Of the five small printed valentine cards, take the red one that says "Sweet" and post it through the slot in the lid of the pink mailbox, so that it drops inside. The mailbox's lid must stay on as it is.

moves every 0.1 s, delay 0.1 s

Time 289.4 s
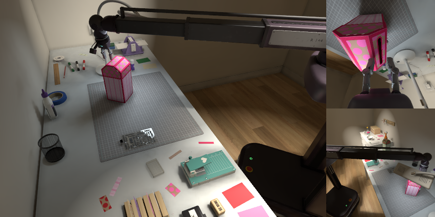C539 R424631520507598520405500531041e445583505

R500500500500500500529
hold
hold
hold
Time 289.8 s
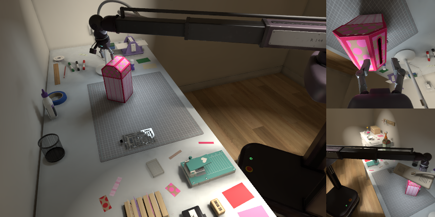C539 R424631520507598520405500531050e445583505

hold
hold
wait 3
R500499500
R500494500e500494500
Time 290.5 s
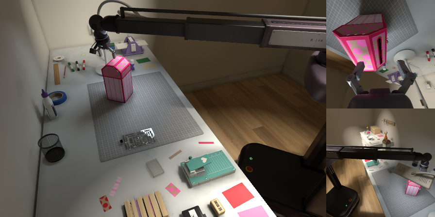C539 R424631520507598520405500531070e445583505

R500485500e500486500
R500477500e500479499
R500473500e500477499
R500473500e500478499
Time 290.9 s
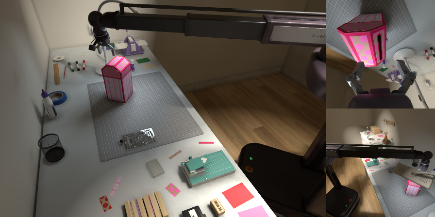C539 R424625520507598520405500531070e445577505

R500476500e500478500
R500483500e501483501
hold
hold
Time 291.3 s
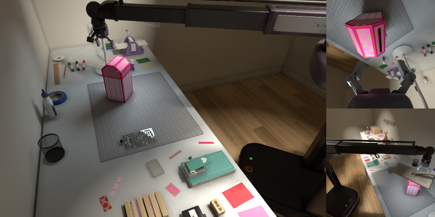C539 R424616520507598520405500531070e445568505

R500501500
hold
hold
hold
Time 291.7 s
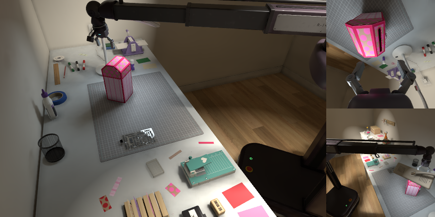C539 R424616520507598520405500531070e445568505

hold
hold
hold
hold
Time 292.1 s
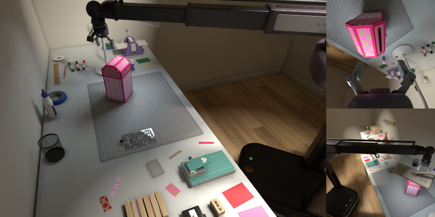C539 R424616520507598520405500531070e445568505

hold
hold
hold
hold
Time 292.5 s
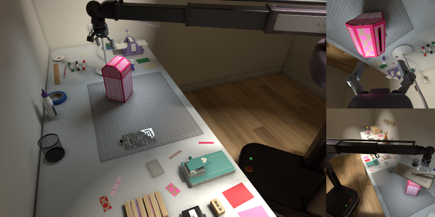C539 R424616520507598520405500531070e445568505

done
